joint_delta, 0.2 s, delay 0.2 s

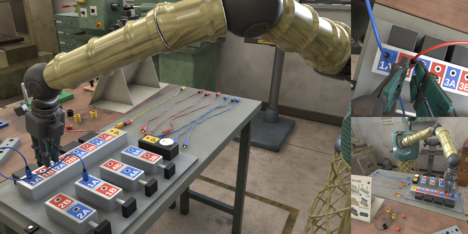R joints 112 -6 -54 74 50 -53 21, 866 -601 108, 7 -25 -96, -95 -31 1, 14. Torso joints 635. Camera 1036 171 548, -57 -71 -42, -77 63 -1

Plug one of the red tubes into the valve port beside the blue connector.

R495501501485496498514486
